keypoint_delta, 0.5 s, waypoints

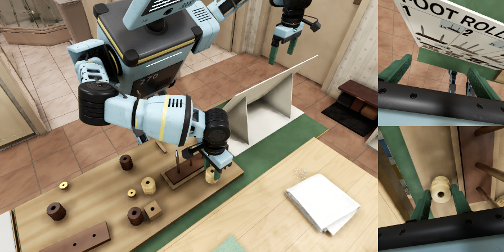R 60 634 429, 0 100 1, -58 -1 82, 40. L 350 450 832, 0 100 0, -77 0 -64, 110. Base. Camera 702, -2 71 71, 100 2 0

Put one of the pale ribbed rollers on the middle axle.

R496467502478499531523500467 L500500500 B500500500
